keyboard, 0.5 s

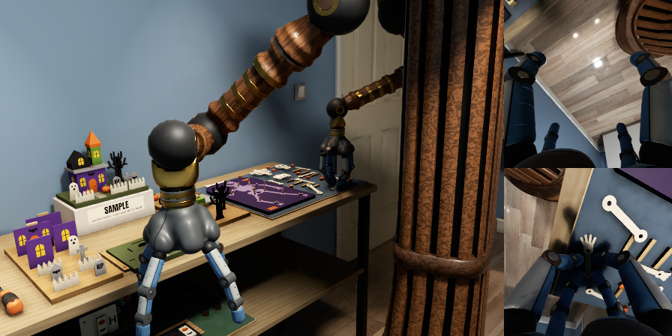R 313 523 1721, 0 100 0, -33 0 95, 29, tips 0 -24 179, 24 0 179, 0 24 179, -24 0 179. L -135 432 730, 0 100 0, 53 0 85, 195, tips 0 110 179, 110 0 179, 0 -110 179, -110 0 179. Base. Camera 559, -1 26 97, 100 4 0

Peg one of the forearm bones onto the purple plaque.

R> f10
